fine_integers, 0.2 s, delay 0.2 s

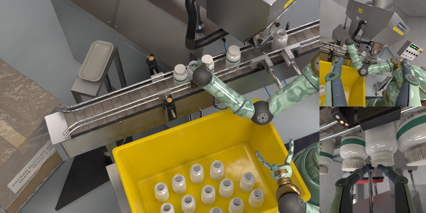R 401 -437 1008, -21 -71 -67, 96 -29 0, 13, tips 0 -12 96, 0 12 97. L 387 81 1297, -22 -97 -7, -90 17 40, 83, tips 0 50 96, 0 -49 97. Camera 786 518 2540, -11 -48 -87, -94 35 -8
40061,-43737,100758,20046,14915,-8861,1268,0,-1196,9627,0,1162,9704,38708,8055,129741,13022,-10770,7119,8320,0,4966,9636,0,-4936,9670

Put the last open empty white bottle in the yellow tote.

39913,-44183,99866,20036,14908,-8865,1304,0,-1201,9625,0,1249,9717,38708,8067,129743,13020,-10778,7127,8320,0,4966,9636,0,-4936,9670
